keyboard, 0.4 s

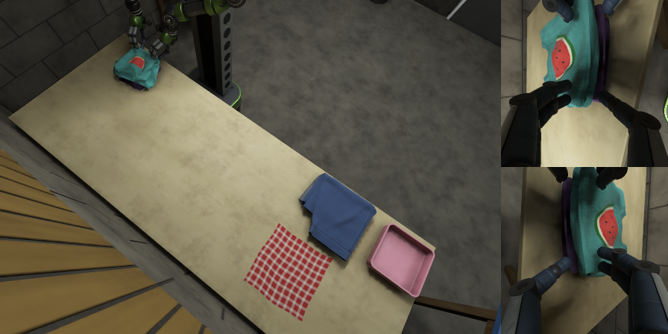R -515 1041 1063, -7 66 -75, -28 -74 -62, 36, tips 0 -27 146, 12 26 147, -12 26 147. L -412 1041 1004, -62 65 -44, 38 74 56, 36, tips 0 27 145, 12 -25 146, -12 -26 147. Base. Camera 1113, 8 93 35, 100 -8 0

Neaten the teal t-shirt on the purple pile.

R> a12 r47 w13 i8 e1 l3 z3 L> d17 r46 s3 i7 q1 l5 z4 thumb 0 -1 0
